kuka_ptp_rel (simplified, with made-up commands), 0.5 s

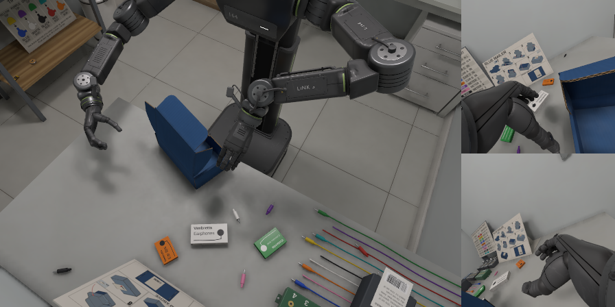R joints 48 39 -52 60 141 -39 -9, 653 -179 948, 0 97 -26, 100 0 0, 52, tips 12 7 105, 18 72 105, 3 72 105, -11 72 102, -23 75 91. L joints 108 51 -119 119 48 -55 98, 536 159 989, 9 -21 -97, -99 -14 -6, 81, tips 12 9 104, 18 -86 105, 4 -88 105, -11 -88 102, -24 -86 87. Torso joints 736. Base. Camera 921 375 1740, -44 -23 -86, -51 86 3

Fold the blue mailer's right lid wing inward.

R: PTP_REL {A1 0.03, A2 -0.23, A3 0.04, A4 -0.43, A5 0.03, A6 -0.19, A7 -0.19}
R: GRIP(52.0)
L: PTP_REL {A1 -4.57, A2 -11.03, A3 -0.46, A4 7.14, A5 -7.66, A6 -5.93, A7 4.84}
L: GRIP(80.2)
L: SET_thumb({thumb_x -0.1, thumb_y 1.1, thumb_z -0.2})
L: SET_index({index_x 0.4, index_y -1.0, index_z -0.1})
L: SET_middle({middle_x 0.0, middle_y -2.1, middle_z 0.1})
L: SET_ring({ring_x 0.0, ring_y -1.6, ring_z 0.0})
L: SET_little({little_x -0.4, little_y -1.1, little_z -0.5})
